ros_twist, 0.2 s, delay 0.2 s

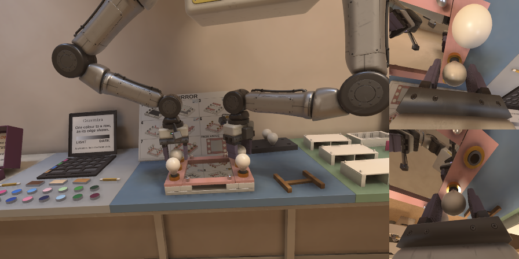R 96 46 87, 1 -1 -100, 75 -67 1, 54. L 61 258 88, 0 0 -100, -24 97 0, 54. Base. Camera -656 9 361, 94 23 -24, 22 -97 -8

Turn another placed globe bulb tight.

right_twist: {linear: {x: -0.001, y: 0.000, z: 0.001}, angular: {x: -0.02, y: 0.00, z: 2.05}}
right_gripper: {position: 0.054}
left_twist: {linear: {x: 0.003, y: 0.001, z: 0.001}, angular: {x: -0.02, y: 0.01, z: 2.10}}
left_gripper: {position: 0.054}
cmd_vel: {linear: {x: 0.000, y: 0.000}, angular: {z: 0.00}}
